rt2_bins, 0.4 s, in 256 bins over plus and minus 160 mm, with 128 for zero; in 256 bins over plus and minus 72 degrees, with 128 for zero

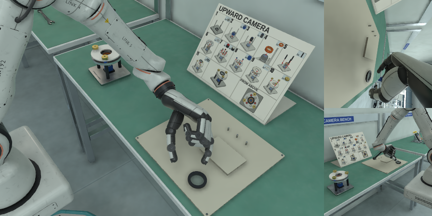R 491 -234 62, -56 -54 -63, 69 -72 2, 42, tips 22 23 177, 22 110 178, 9 62 106, -14 57 94, -31 55 85. Camera 101 -565 720, 48 56 -68, 76 -65 0

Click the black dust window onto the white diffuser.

0 124 99 107 124 133 137 176 128 128 128 128 128 128 128 128 128 128 128 128 128 128 128
